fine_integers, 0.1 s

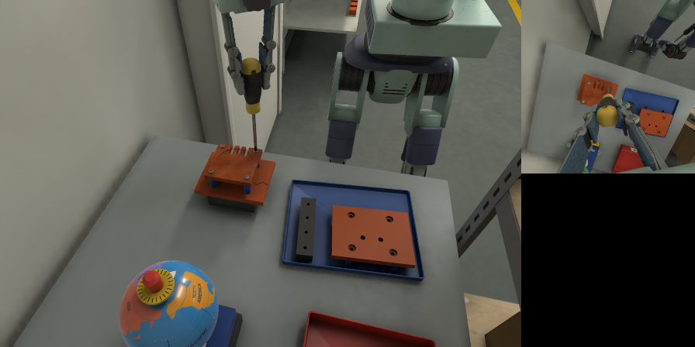R 416 -337 270, 1 -1 -100, -46 89 -1, 31. Base. Camera 902 -241 589, -65 -12 -75, -14 99 -3
41576,-33729,26977,-7429,30471,-140,3095,0,0,0

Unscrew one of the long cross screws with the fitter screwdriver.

41626,-33643,26777,-14234,27993,-216,2189,-7,-4,0
